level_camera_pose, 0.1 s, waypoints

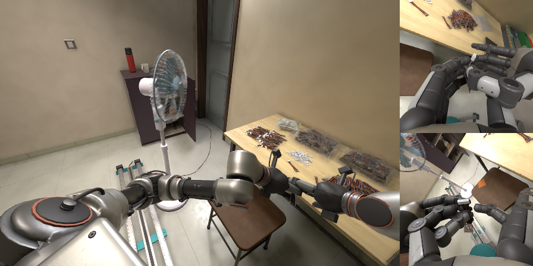R 317 434 337, -31 56 77, 83 55 -7, 29, tips 0 -26 129, 23 100 132, 0 21 131, -23 100 132. L 304 441 327, 82 56 9, 42 -48 -77, 0, tips 0 6 143, 23 -1 145, 0 -8 147, -23 -1 145. Base. Camera 1384, 0 55 83, 100 0 0
R579608334469556577583555493029t500500500i500500500m500500500r500500500 L576610332582556509542452423000t500500500i500500500m500500500r500500500 B500500500

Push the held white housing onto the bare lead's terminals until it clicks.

R579608334469555577583555494027t500503500i500504496r500504496 Lt500484491i500505498m500520490r500502499
